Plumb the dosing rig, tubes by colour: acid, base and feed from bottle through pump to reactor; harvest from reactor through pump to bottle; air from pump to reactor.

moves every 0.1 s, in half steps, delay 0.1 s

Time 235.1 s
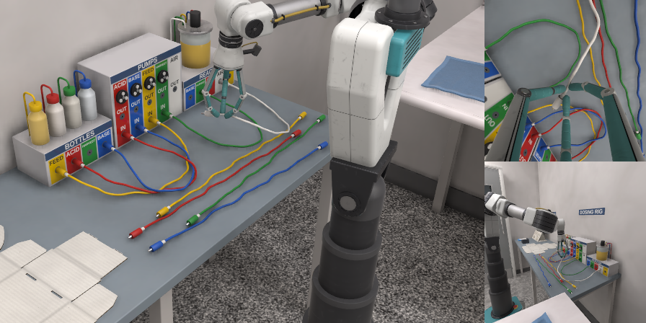C533 R495724653491599507493506400011t500495700i511508701m487510698e591642665

R463512567503548516500
R462512565503546516500
R462512565504546518500
R462512565502544518500
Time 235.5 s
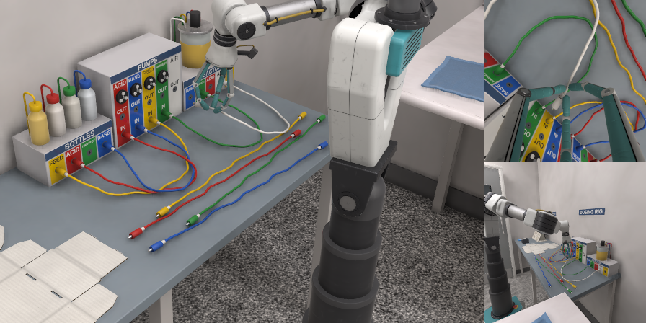C533 R487727666484598513463506407011t500495700i511508701m487510698e590644665

R460514564501542516500
R460514559501536515500e480510498
R462514550501528510500
R466512538501518508500
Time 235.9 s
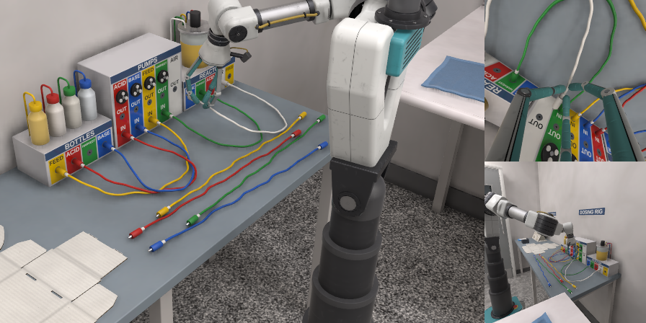C533 R480730676479597516445502417011t500495700i511508701m487510698e587647664

R475508525
R482504514
hold
hold
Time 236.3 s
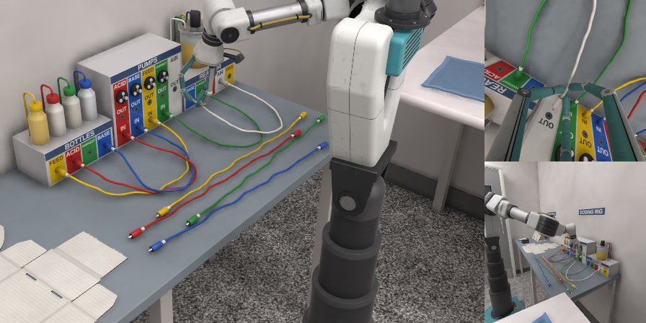C533 R477731679478596517443501418011t500495700i511508701m487510698e584648664

hold
hold
R494496502500502500500
R487494504501504502500
R480494509
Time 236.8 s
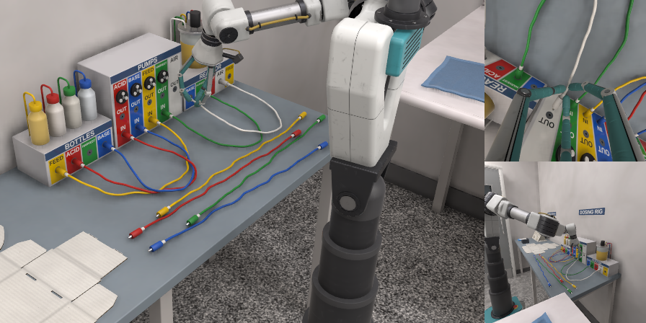C533 R477731680478596517442501418011t500495700i511508701m487510698e583648664

R480496509
R480496511500502500500
R484496509
R488494508
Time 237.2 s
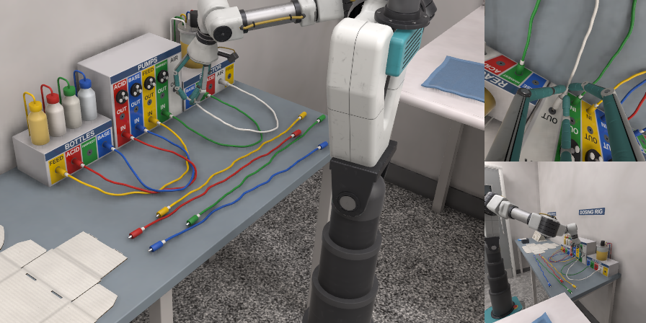C533 R473731682479596517441501419010t500495700i511507701m488511698e580649663

R491492505
R492486502503498501500t500509497i488492495m502496499
R492482502503496501500t500510496i486491495m503495499
R494476502503494501500t500511496i485490494m504494498
